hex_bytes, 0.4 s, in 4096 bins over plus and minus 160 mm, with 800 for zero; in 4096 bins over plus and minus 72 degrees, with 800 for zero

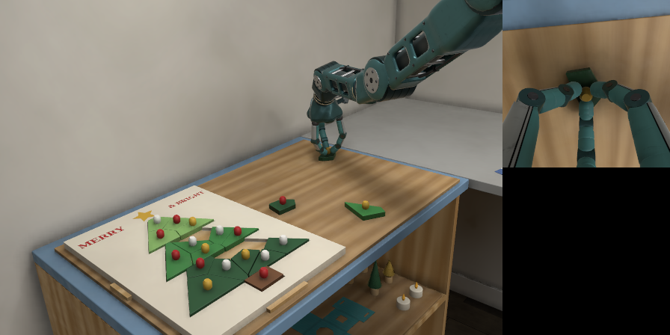R 188 527 1368, 9 99 7, 18 5 -98, 13, tips 0 -15 152, 13 7 153, -13 8 153. Base. Camera 566, -2 39 92, 100 6 0

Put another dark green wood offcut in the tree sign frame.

8087FA7AA800800800FFF8008517E37A47CC7CB8577C77D0800800800
